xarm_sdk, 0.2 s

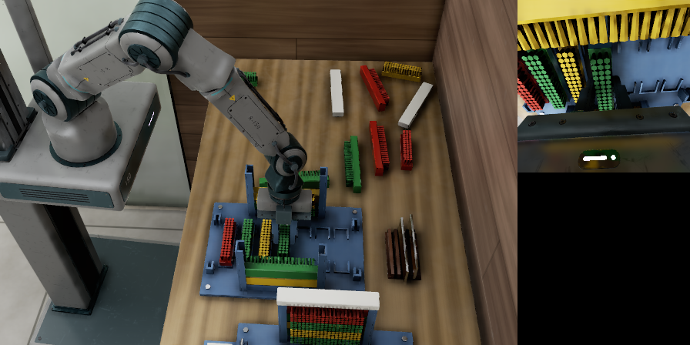R 535 -140 852, 1 -20 -98, 100 7 0, 24. Base. Camera 636 -889 1928, -13 65 -75, 99 15 -4
arm.set_servo_cartesian([535.4, -140.5, 852.3, -179.8, 11.4, 94.0])
arm.set_gripper_position(188)
base.move(0.0, 0.0, 0.0)

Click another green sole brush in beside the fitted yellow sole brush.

arm.set_servo_cartesian([535.2, -140.5, 849.1, -179.8, 11.4, 94.0])
arm.set_gripper_position(1)
